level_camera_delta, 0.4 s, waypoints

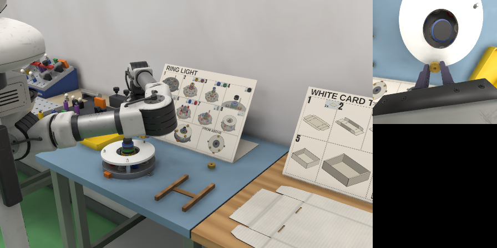R -161 573 1295, 0 100 0, -97 0 24, 26. Base. Camera 668, -1 38 92, 100 2 0

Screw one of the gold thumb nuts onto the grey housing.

R502503500500500500474 B500500500
